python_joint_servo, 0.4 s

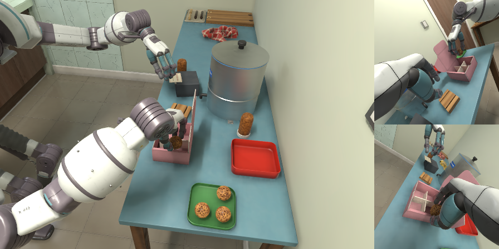R joints 96 34 -42 91 83 -79 -34, 826 -88 125, 11 8 -99, 25 96 11, 39, tips 21 28 153, 30 88 154, 5 88 155. L joints 74 56 -23 118 73 -61 1, 741 226 179, 29 -24 -93, -70 61 -38, 26, tips 21 -35 153, 30 -81 154, 6 -81 154. Torso joints 283. Base. Camera 915 -686 759, -6 73 -68, 99 11 4
right.servo_j([1.670, 0.585, -0.735, 1.595, 1.441, -1.376, -0.585])
right.gripper.move(0.039)
right.move_thumb(0.021, 0.028, 0.153)
right.move_index(0.030, 0.088, 0.154)
right.move_middle(0.005, 0.088, 0.155)
left.servo_j([1.298, 0.976, -0.393, 2.066, 1.276, -1.057, 0.022])
left.gripper.move(0.026)
left.move_thumb(0.021, -0.035, 0.153)
left.move_index(0.030, -0.081, 0.154)
left.move_middle(0.006, -0.081, 0.154)
torso.move(0.283)
base.move(0.000, 0.000, 0.000)

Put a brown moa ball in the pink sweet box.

right.servo_j([1.722, 0.447, -0.806, 1.513, 1.400, -1.353, -0.503])
right.gripper.move(0.024)
right.move_thumb(0.021, 0.032, 0.152)
right.move_index(0.030, 0.086, 0.154)
right.move_middle(0.005, 0.087, 0.154)
left.servo_j([1.299, 0.976, -0.393, 2.067, 1.276, -1.057, 0.023])
